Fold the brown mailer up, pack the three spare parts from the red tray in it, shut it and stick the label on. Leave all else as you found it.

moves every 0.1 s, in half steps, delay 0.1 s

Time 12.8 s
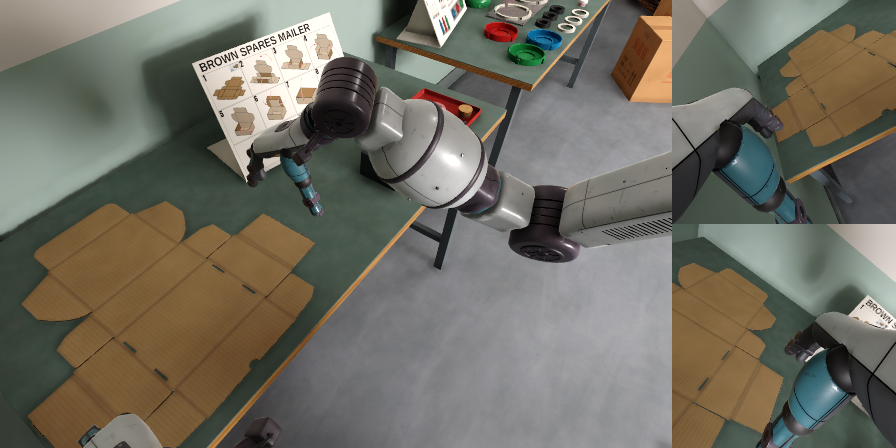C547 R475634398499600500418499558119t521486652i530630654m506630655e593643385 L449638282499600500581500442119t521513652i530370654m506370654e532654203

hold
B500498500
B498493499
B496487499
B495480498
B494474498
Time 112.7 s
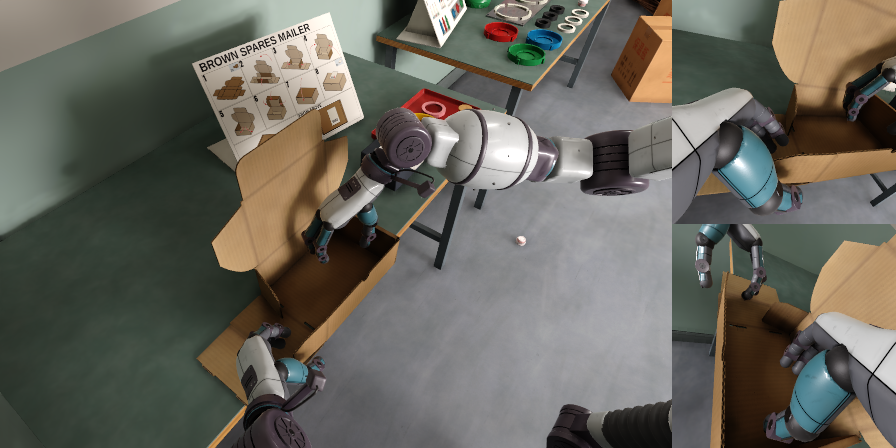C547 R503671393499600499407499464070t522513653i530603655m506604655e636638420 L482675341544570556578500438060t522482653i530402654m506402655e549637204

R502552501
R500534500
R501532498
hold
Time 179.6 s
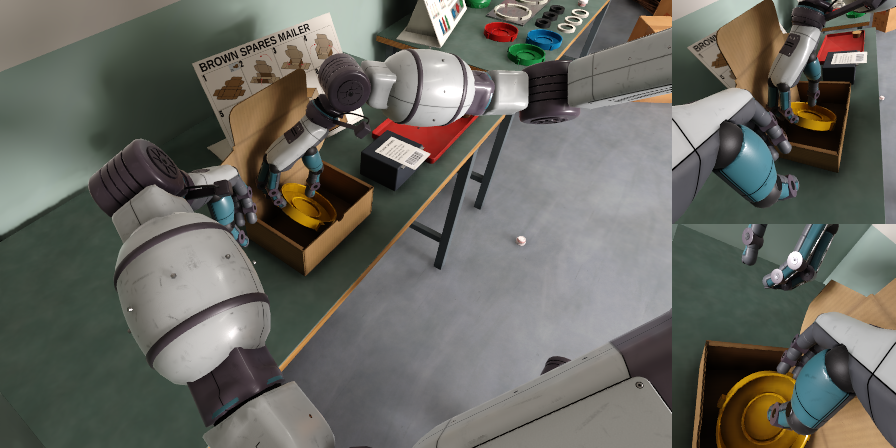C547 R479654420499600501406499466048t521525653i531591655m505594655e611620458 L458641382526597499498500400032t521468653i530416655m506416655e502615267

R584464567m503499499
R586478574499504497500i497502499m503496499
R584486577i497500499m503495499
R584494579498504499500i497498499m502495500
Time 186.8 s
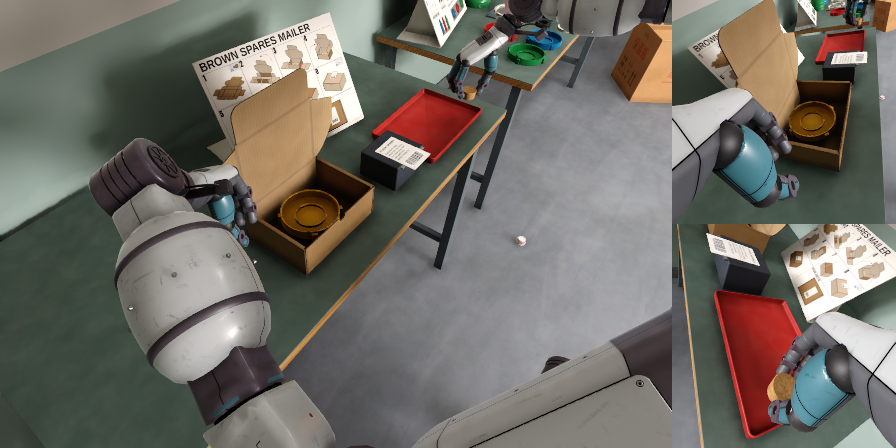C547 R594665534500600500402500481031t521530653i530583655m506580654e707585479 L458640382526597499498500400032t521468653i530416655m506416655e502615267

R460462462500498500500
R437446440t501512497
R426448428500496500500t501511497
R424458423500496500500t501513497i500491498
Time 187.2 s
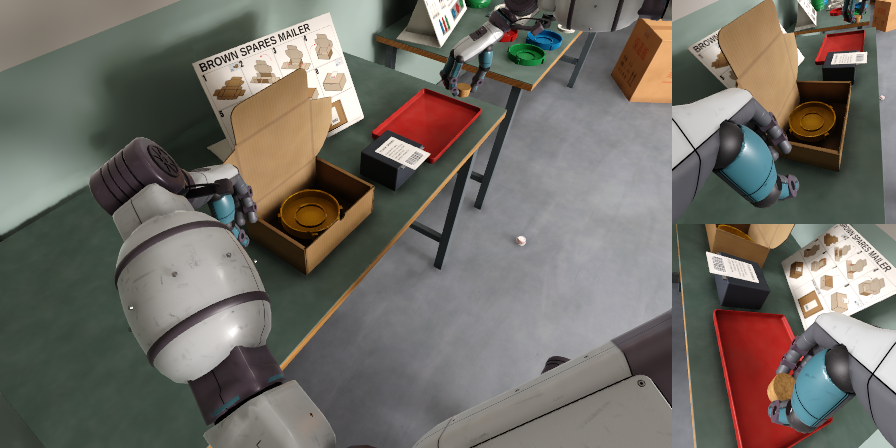C547 R586658526500600500402500480031t521530653i530583654m505580654e706584480 L458640382526597499498500400032t521468653i530416655m506416655e502615267

R423466421t501515497i500490497m501495498
R421470420500496500500t501513498i500491498m501496499
R419478419t501515497i499490497m501496498
R419482419497496501500t501513497i499491498
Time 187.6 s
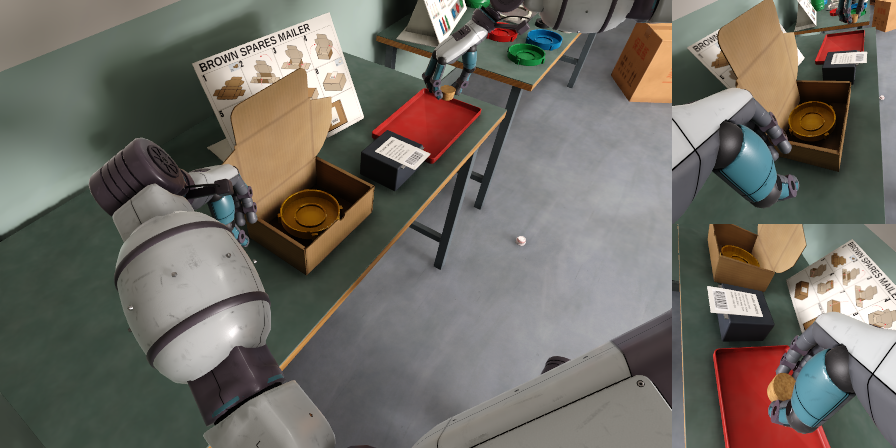C547 R570651510500600501403500477031t521530653i530583654m506580654e701587481 L458640382526597499498500400032t521468653i530416655m506416655e502615267

R419486417t501511498i499493499m500497499
R419488417499496502500i500493498e444532505
R419490417i500492498
R419492417500496500500
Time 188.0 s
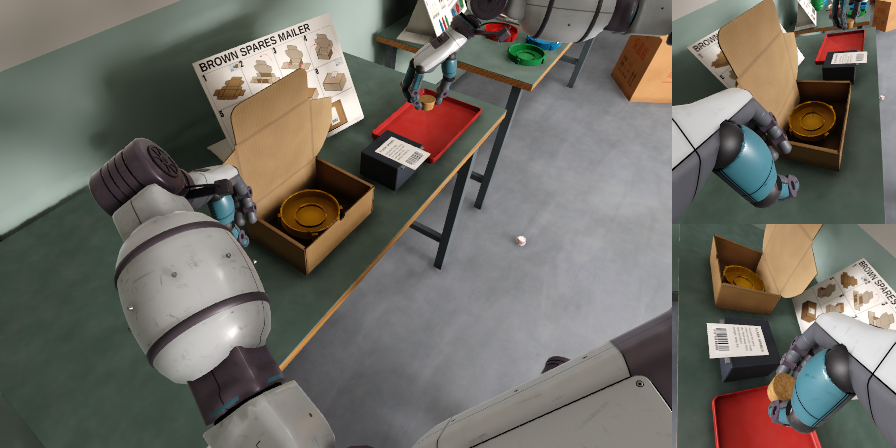C547 R554648494500600500403500475031t521530653i530583654m506580654e691594482 L458641382526597499498500400032t521468653i530416655m506416655e502615267

R418492415
R417492417500496500500
R420492416
R419490417499496502500
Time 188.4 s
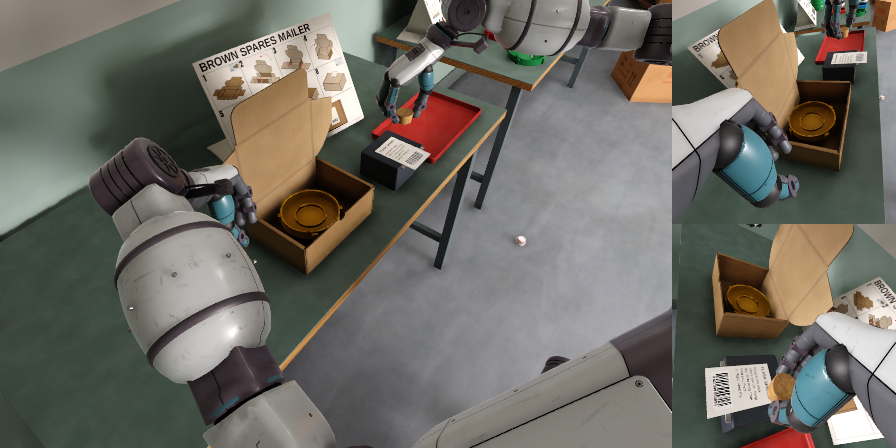C547 R538647477500600500404500473031t521530653i530583654m506580654e676602481 L458640382526597499498500400032t521468653i530416655m506416655e502615267

R419492417499496502500
R419492417500496500500
R419492417500496500500
R419488417500496500500t501512498m500496499
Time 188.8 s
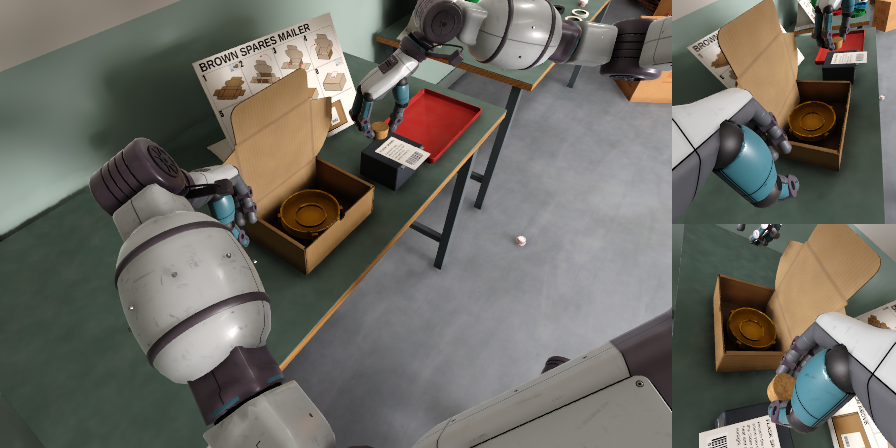C547 R522645460500600500404500471031t521530653i530583654m506580654e659609479 L458640382526597499498500400032t521468653i530416655m506416655e502615267

R419490417499494502500t501511498
R419492417
R417494419502494501500
R416502421502494501500t501512497
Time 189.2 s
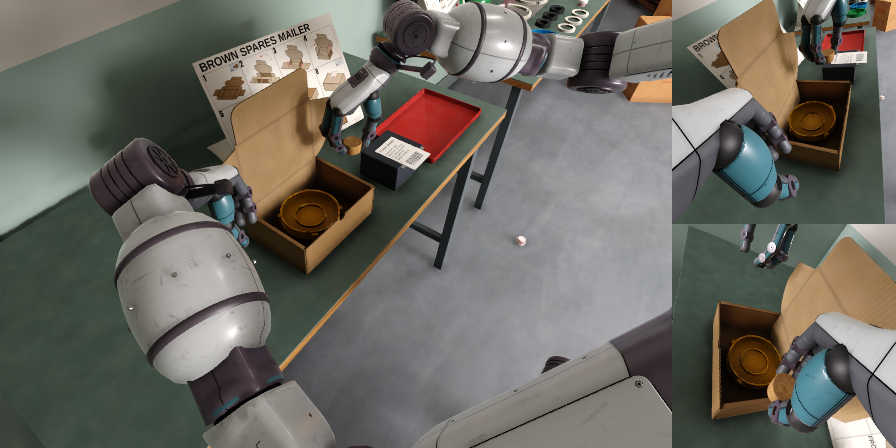C547 R506643443500600499405500468031t521530653i530583654m506580654e641613474 L458640382526597499498500400032t521468653i530416655m506416655e502615267

R415514424t501514497i499491498
R420538436499496502500t502516496i499489497m500495498
R427562453499496502500
R448574473e460518466
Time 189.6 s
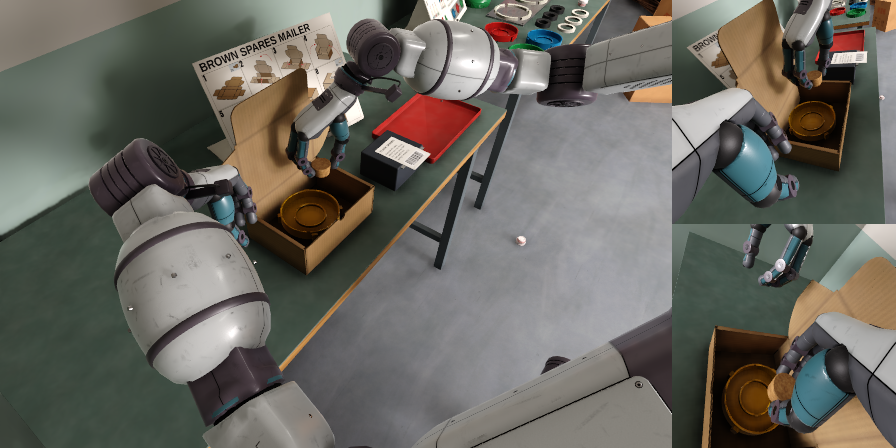C547 R489647429500600500407500464031t522530653i529583654m505580654e622617466 L458641382526597499498500400032t521468653i530416655m506416655e502615267

R475572488m501495498
R496560499
R504558501
R501558503t500513498i500490498m500496499
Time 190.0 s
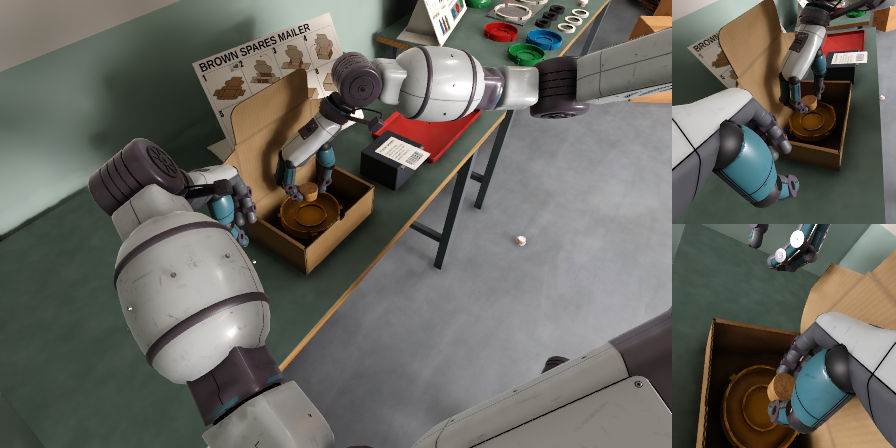C547 R484661426500600500407500464031t522530653i529583654m506580654e617620460 L458641382526597499498500400032t521468653i530416655m506416655e502615267

R496564505t500511498i500492498m500497499
R494562504
R497546503
R499526502t500506499i500496499m500498499
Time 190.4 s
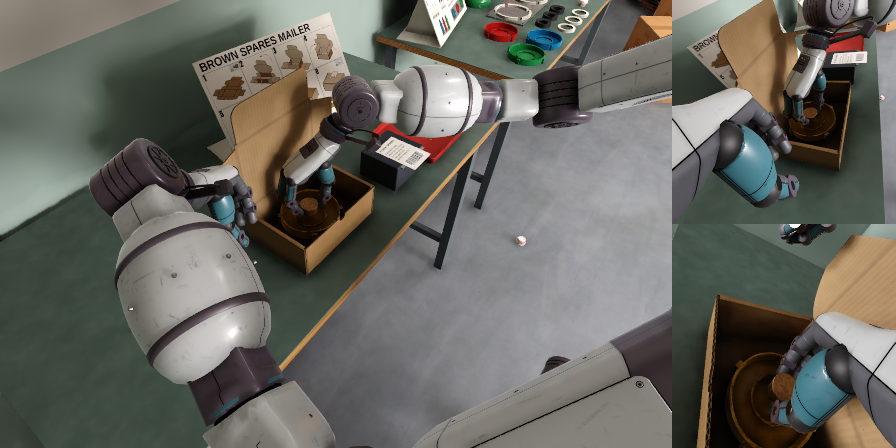C547 R483673427500600499407500464031t521530653i530583654m506580654e618624457 L458641382526597499498500400032t521468653i530416655m506416655e502615267

R502512501t500501500i500500501m500499500
Rt500499500i500501500m500501500
hold
Rt500499500i500501500m500501500
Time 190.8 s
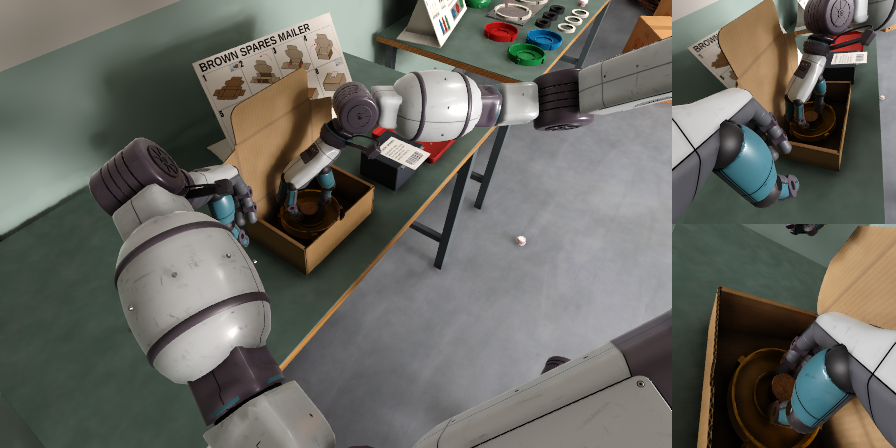C547 R483675427500600500407499464034t521528653i530584655m505581654e619625456 L458640382526597499498500400032t521468653i530416655m506416655e502615267

R500500500501500498500t500499500i500501500m500502500
Rt500495500i500505500m500506500
R500500500t500492500i500508500m500512500
Rt500491500i500510500m500513500
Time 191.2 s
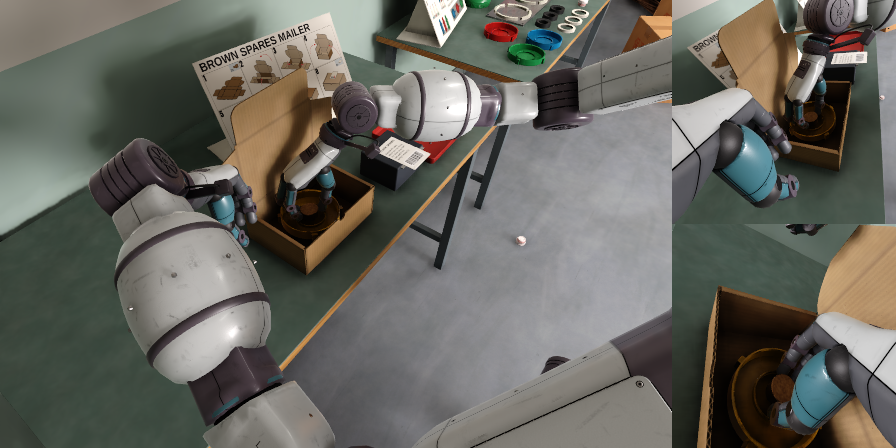C547 R483675427500600500407500464040t521525653i530587655m505585654e618625456 L458640382526597499498500400032t521468653i530416655m506416655e502615267

Rt500495500
Rt500499500
hold
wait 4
R500456500
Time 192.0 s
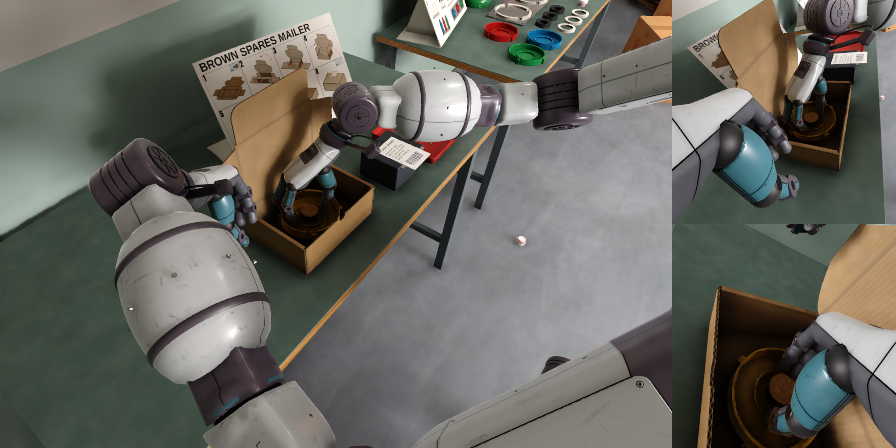C547 R483675427500600500407500464056t521520653i530596655m505596654e618625456 L458640382526597499498500400032t521468653i530416655m506416655e502615267

R501412503
R505384510
R517396520
R532410538
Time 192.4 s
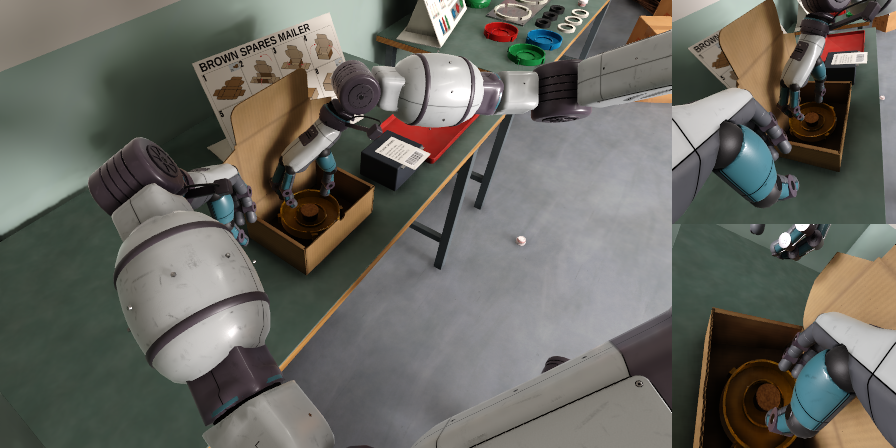C547 R484661428500600500407500464056t521520653i530596655m505596654e618621460 L458640382526597499498500400032t521468653i530416655m506416655e502615267

R547422557
R559442571
R561458572e559470544
R541478549
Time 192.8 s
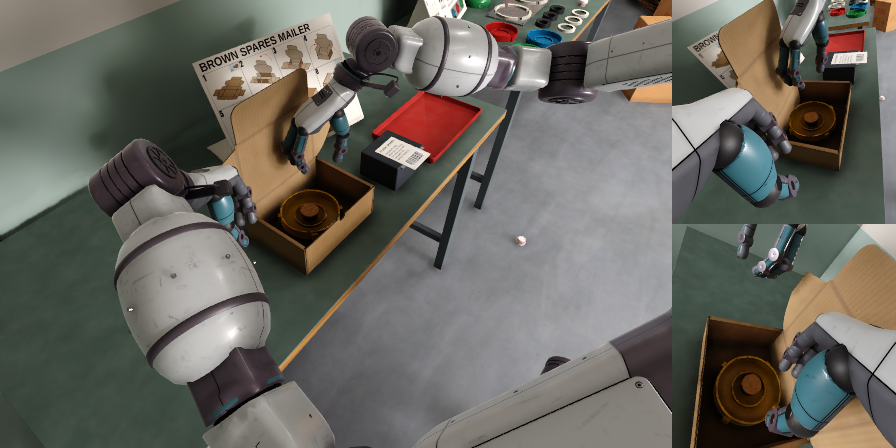C547 R492646438500600501407500464056t521520653i530596655m505596654e624615468 L458641382526597499498500400032t521468653i530416655m506416655e502615267

R517490520
hold
hold
R498500499500500500500
